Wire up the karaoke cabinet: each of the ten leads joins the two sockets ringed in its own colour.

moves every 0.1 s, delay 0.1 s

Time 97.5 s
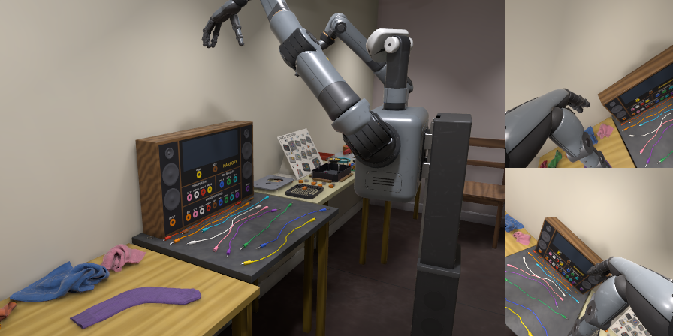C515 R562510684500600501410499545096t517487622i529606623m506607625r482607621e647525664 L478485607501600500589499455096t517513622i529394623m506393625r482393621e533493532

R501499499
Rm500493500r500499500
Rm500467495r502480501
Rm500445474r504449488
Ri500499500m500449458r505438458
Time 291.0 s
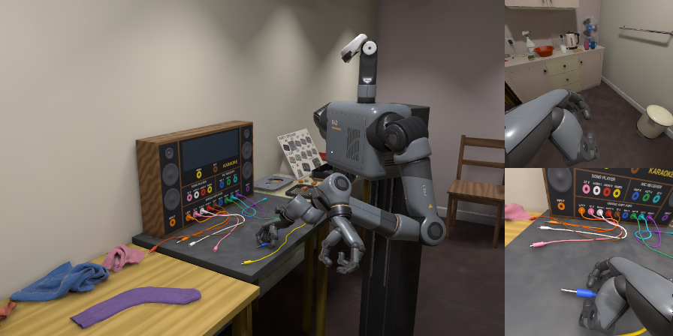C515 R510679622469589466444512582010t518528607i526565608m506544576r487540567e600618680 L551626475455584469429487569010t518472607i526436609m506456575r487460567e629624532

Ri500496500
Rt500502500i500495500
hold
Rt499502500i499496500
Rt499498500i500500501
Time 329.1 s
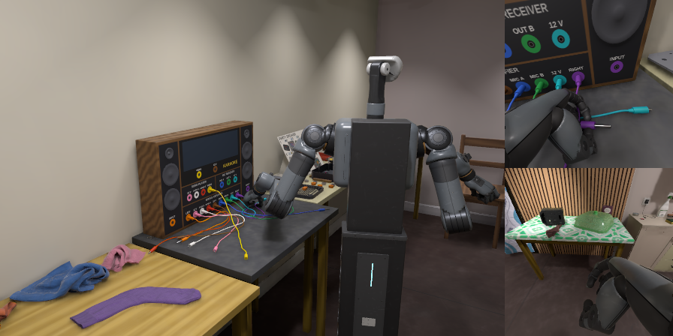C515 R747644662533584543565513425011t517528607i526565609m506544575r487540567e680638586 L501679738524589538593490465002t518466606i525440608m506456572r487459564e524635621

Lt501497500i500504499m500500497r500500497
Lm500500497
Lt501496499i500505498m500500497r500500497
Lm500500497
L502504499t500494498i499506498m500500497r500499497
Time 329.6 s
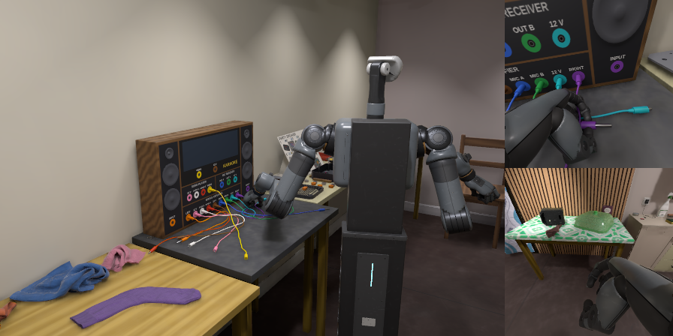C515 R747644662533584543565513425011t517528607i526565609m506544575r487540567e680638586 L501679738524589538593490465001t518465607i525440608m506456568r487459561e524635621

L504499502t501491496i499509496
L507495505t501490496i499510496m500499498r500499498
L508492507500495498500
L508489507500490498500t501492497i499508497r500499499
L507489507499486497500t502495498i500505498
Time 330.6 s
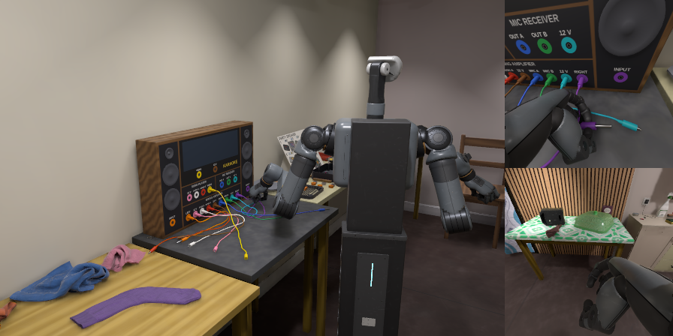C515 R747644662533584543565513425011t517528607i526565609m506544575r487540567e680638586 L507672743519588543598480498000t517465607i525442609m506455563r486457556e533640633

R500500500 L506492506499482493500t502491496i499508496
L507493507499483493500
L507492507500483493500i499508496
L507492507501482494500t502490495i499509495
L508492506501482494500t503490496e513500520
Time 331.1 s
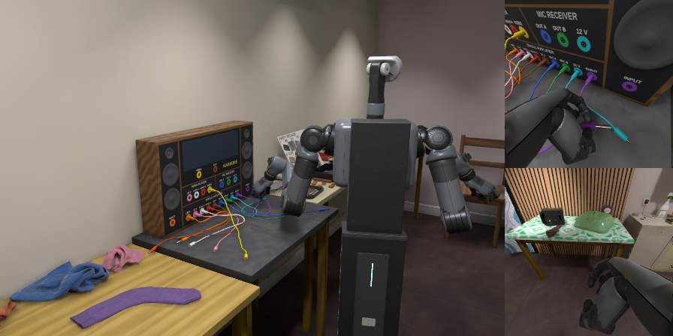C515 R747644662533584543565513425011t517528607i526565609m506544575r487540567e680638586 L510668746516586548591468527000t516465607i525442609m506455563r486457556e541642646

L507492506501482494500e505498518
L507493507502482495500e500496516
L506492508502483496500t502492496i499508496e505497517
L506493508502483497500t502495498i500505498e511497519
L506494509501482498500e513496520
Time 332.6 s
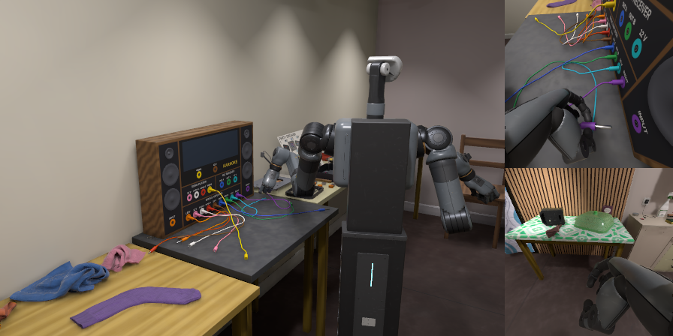C515 R747644662533584543565513425011t517528607i526565609m506544575r487540567e680638586 L510665760469582548518455588000t516465608i525442609m506455563r486457556e555633679

L492506507501485500500t502494497e535474530
L493508507501489500500t502493497i500507497e529472527
L492507507t502492496i499508496e514478520
R500500499 L491506507t502490495i499509495e501486513
L491503505e496492508
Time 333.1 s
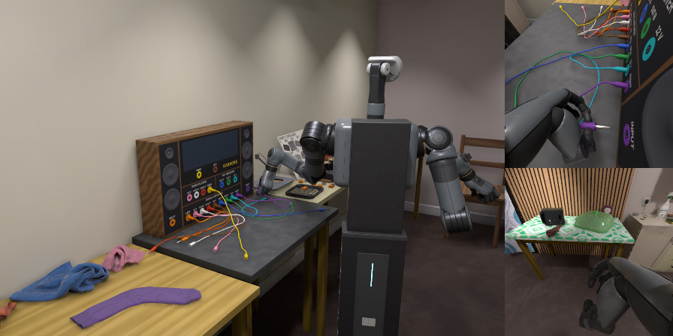C515 R747644662533584543565513425011t517528607i526565609m506544575r487540567e680638586 L505669764459581541497454589000t516465608i525442609m506455563r486457556e568620693

L493501503e496496505
R500500500 L496499501
hold
Lt503494497i500506497
Lt503495498i500505498
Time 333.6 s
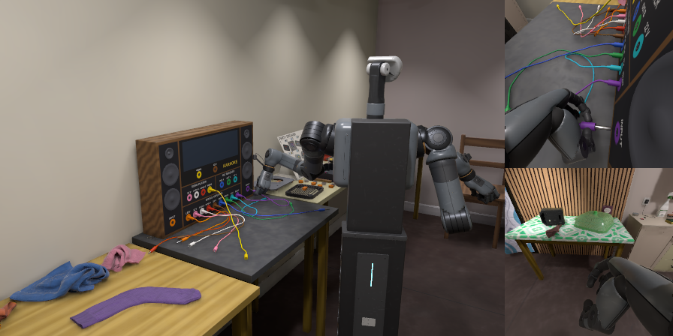C515 R747644662533584543565513425011t517528607i526565609m506544575r487540567e680638586 L502670766459581541497454589000t515464607i525443609m506455563r486457556e567617696

hold
hold
L500500500
L498502501500501501500
L496504503500504503500
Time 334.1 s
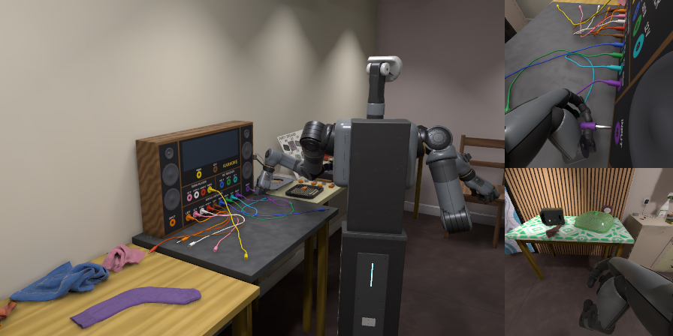C515 R747644662533584543565513425011t517528607i526565609m506544575r487540567e680638586 L502670766459581541497454589000t516465608i525442609m506455563r486457556e567618695

L495504504501504503500
L495501504
L496500503
L497499503
L497498501
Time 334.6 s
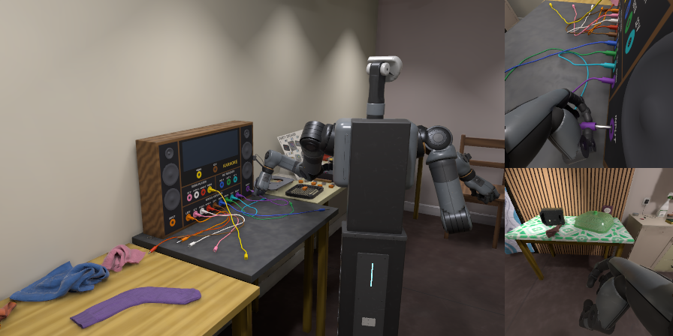C515 R747644662533584543565513425011t517528607i526565609m506544575r487540567e680638586 L500671768458580543502453588000t516465608i525442609m506455563r486457556e565618695

L498496500
L498494499499500499500
L497492499t502493497i500506497
L497494499t502492496i499507496
L498496499t503490495i499508495
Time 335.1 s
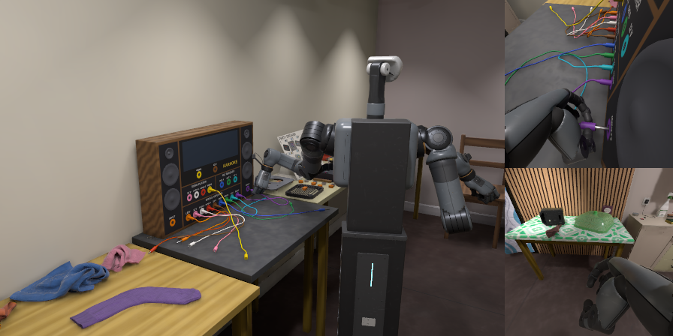C515 R747644662533584543565513425011t517528607i526565609m506544575r487540567e680638586 L499669768459580543502454589000t515465608i525442609m506455563r486457556e565617696

Lt504489495i499509495
L499499500t504490496
Lt503494498i499505498
Lt503493497i499506497
Lt504491496i500508496
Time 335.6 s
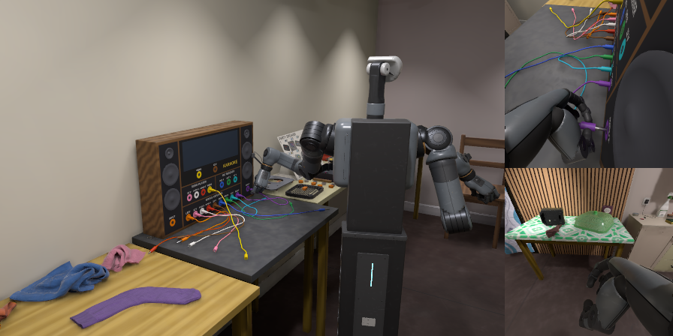C515 R747644662533584543565513425011t517528607i526565609m506544575r487540567e680638586 L499668768459580543502454589000t515465608i525442609m506455563r486457556e565617696

L498499500501500501500t504490495i499509495
L495499502502499503500t504488494i499511494
L492499504503498504500t505485492i499513492e500498502
L491499505503498505500t506483491i499515491e504493505
R499499501 L492499505503498504500t507482490i499517489e505492506
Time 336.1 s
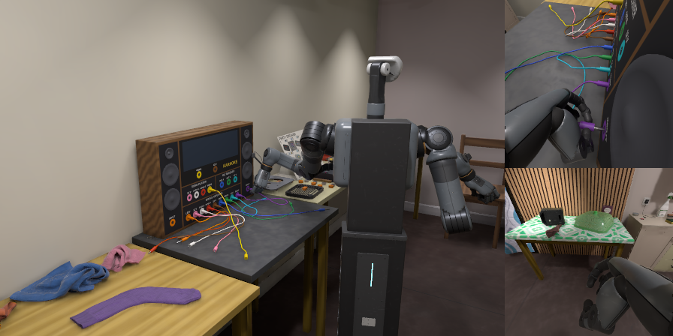C515 R747644662533584543565513425011t517528607i526565609m506544575r487540567e680638586 L497668768455578544502452588000t513464607i525443609m506455563r486457556e565617696

Lt508480488i498519486e504494504
L494500504t509478486i498521484
hold
L494500503
Li498522484
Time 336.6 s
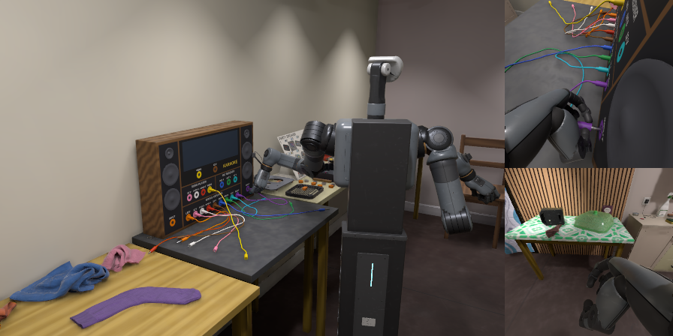C515 R748644662533584543565513425011t517528607i526565609m506544575r487540567e680638586 L496667769453576545503450587000t511462607i525443610m506454563r486457557e567615698

hold
L495500503501500502500
hold
hold
L498500501t510481488i499520485m500501501r500501501
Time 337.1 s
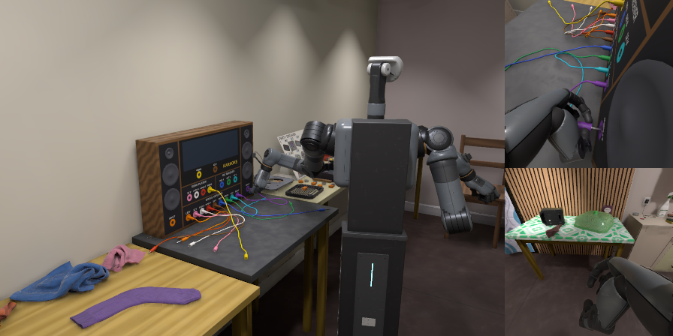C515 R748644662533584543565513425011t517528607i526565609m506544575r487540567e680638586 L496667769452575545503450587000t510462607i525443610m506454563r486457557e567615698

L500500500t507491495i499509492m500501504r500502504
L500500500t504505500i500497497m500501506r500501505
R500500499 L501500500500500500500t504509500i501492499m500501507r500502507
L503501498500505499500t505510500i501492499m500500506r500501508
L506503497500512498500t504507501m500500505r500500508
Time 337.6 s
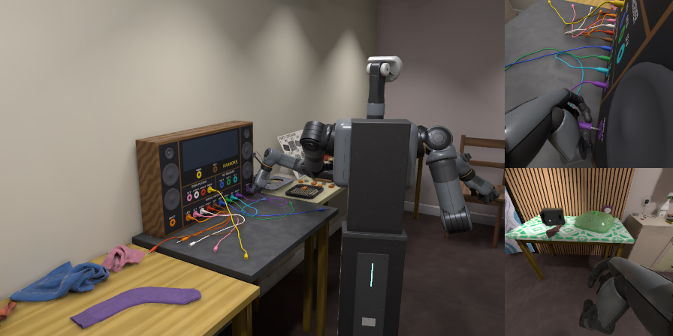C515 R747644662533584543565513425011t517528607i526565609m506544575r487540567e680638586 L496667769452575546503450586002t514466607i525440608m506456568r487459561e568615697

L506503496501514497500i500498500m500500505r500499507
L506503495501514497500t501500500m500499506
L505502495500514497500i500501501m500499506e505512487
L505502497500512497500m500499505r500499500e499512488
L503502498500508498500i500501500m500500503r500500499e498509491
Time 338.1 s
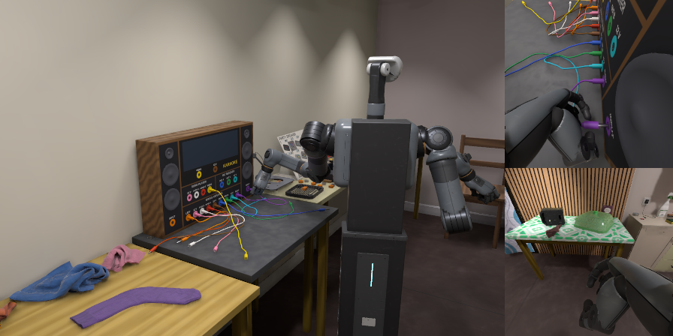C515 R747644662533584543565513425011t517528607i526565609m506544575r487540567e680638586 L500667767469577556521448583011t517472608i526435609m506456576r487460570e573620692

Lr500500497
L501501500500501500500m500500501
Lm500500499
hold
L500500500m500500498
hold
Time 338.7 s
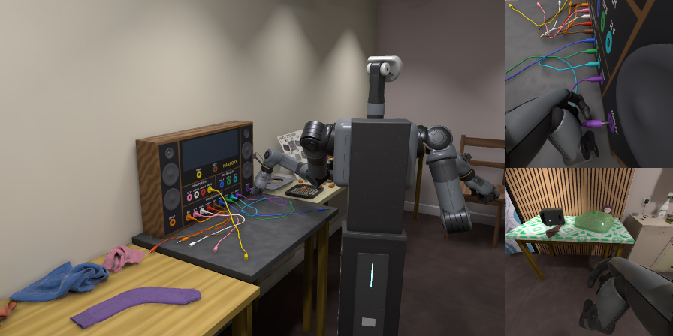C515 R747644662533584543565513425011t517528607i526565609m506544575r487540567e680638586 L501668767474577558526448581009t517472607i526436609m506456577r487459567e572623690

L500500500t500499500i500501500m500500498
L499501499t500498499i500502499m500500498r500500499e496504497
L498502498t500498500i500502500m500500499e494506496
Lt500496500i500505500
Lt500497501
L499500499i500505500
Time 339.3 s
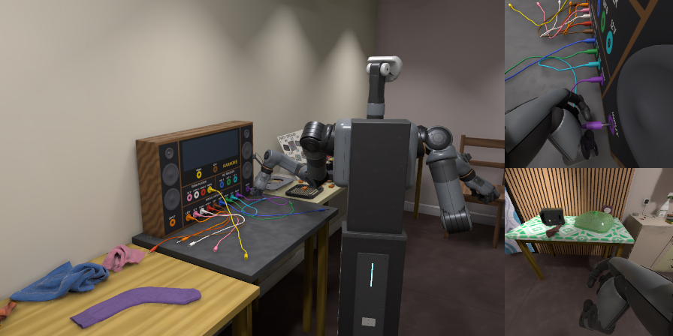C515 R747644662533584543565513425011t517528607i526565609m506544575r487540567e680638586 L500668766474577558526448581006t517469607i525438609m506456574r487459567e571624688

Lt500498500i500505500
Lt500501500i500501500
Lt501496498i500505498m500500499r500500499
Lt501490496i499509495m500500497r500500497
Lt502488495i499511494
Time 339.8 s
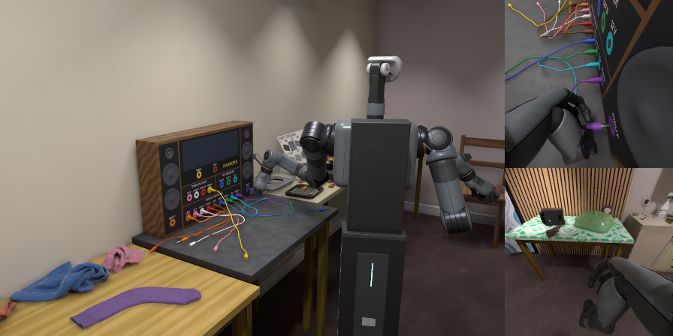C515 R747644662533584543565513425011t517528607i526565609m506544575r487540567e680638586 L500668766474577558526448581001t517468607i525443609m506456574r487459566e571624688

Lt502488495m500500497r500500497
Li499510494m500500497r500500497
Lm500500497
Li499511494m500500497r500500497
Lm500500497
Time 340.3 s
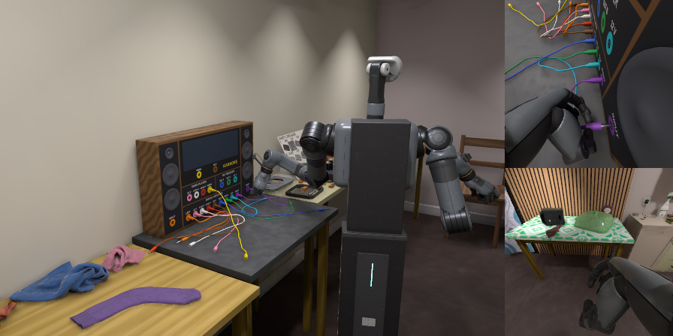C515 R747644662533584543565513425011t517528607i526565609m506544575r487540567e680638586 L500668766474577558526448581000t517466607i525444609m506456569r487459561e571624688

L501500501t502488495m500500497r500499497
L499500503501497501500t504482491i499516490m500500497
L497499505502491502500t504478488i498520486m500500497r500499498
L494499507502488503500t505478487m500499498r500499498
L491499509502489503500i499521484
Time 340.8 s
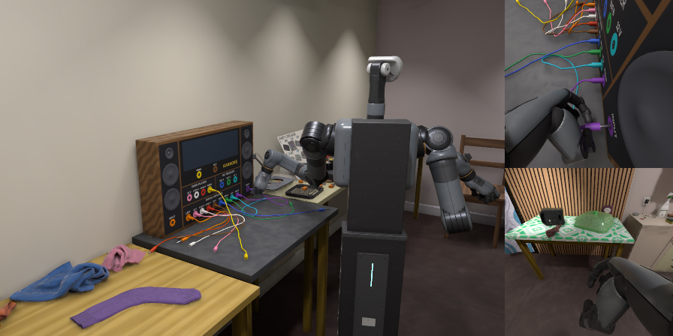C515 R747644662533584543565513425011t517528607i526565609m506544575r487540567e680638586 L500668767469576557522447582000t515465607i525444609m506456565r487458558e571624689

L489499510502493502500t507479488
R498499502 L486500511
L484500512501499501500
L485500512
L485500512
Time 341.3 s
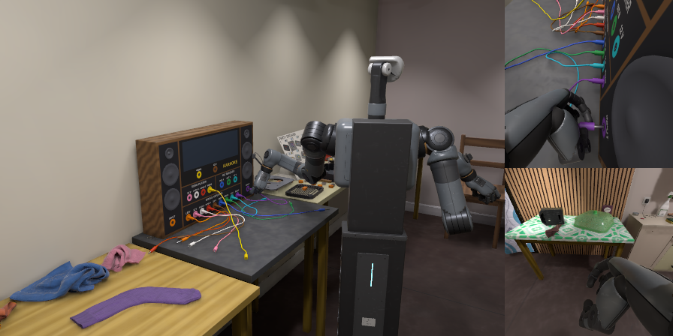C515 R748644661533584544565514425011t517528607i526565609m506544575r487540567e680638586 L497668769461575554513447584000t510462604i525443609m506455564r486457557e567621693

hold
L487500511
hold
hold
L495500504t509484493i498520487r500500501
L500500500t508494498i499510493m500499503r500501504
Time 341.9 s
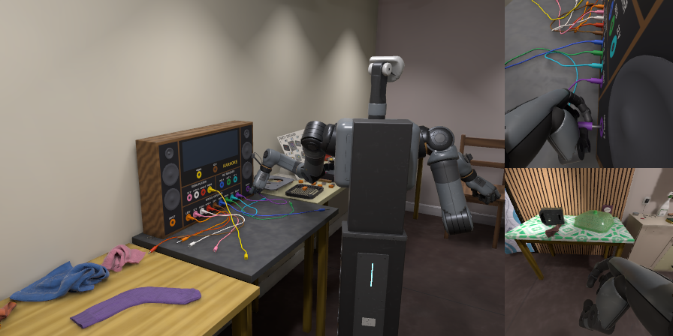C515 R748644661533584544565514425011t517528607i526565609m506544575r487540567e680638586 L497668769461575554513447584000t510462604i525443609m506455564r486457557e566620693

L501501500t506505502i500497498m500503507r500501505
L500500500t505510503i501492499m500501508r500503507
R501500499 L501498500t504510502i501491500r500501508
R500500499 L502498500t503507501m500500504r500501507
L503500499497503500500t502502500i500499500m500500504r500499505
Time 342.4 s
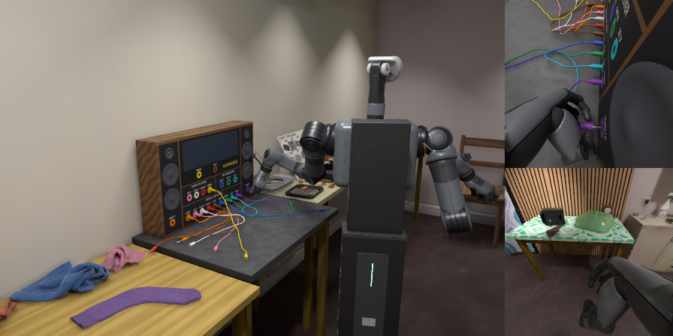C515 R747644662533584543565513426011t517528607i526565609m506544575r487540567e680638586 L497667769460574555514446583007t516470607i525436609m506456572r487460565e568621692

L506501497494506501500i500501500
L508501494492507502500
L508501493491507502500r500500499
L507501495492507501500r500500498
L505501496493506501500r500500498
